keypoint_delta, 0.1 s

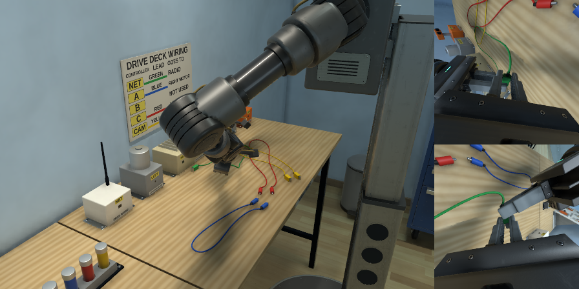R 1 568 1090, -17 70 -69, -27 -71 -66, 12. L 21 569 1072, -2 68 73, -27 70 -66, 18. Base. Camera 681, 0 42 91, 100 0 0

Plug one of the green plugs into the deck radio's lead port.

R500500500497491492503508508 L500500500505487513495513488
